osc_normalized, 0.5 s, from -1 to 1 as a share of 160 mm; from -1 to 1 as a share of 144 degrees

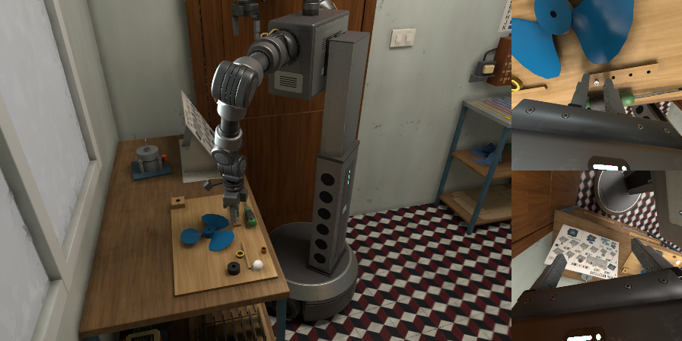R 310 45 534, -1 0 -100, -97 24 1, 110. L 44 558 44, 0 0 -100, 35 -94 0, 25. Base. Camera -556 1379 842, 45 -73 -52, -85 -52 -2

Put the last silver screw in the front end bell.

[0.000, 0.000, 0.000, 0.000, 0.000, 0.000, -1.00, -0.002, -0.010, -0.026, 0.000, 0.000, 0.000, 0.55, 0.000, 0.000, 0.000]
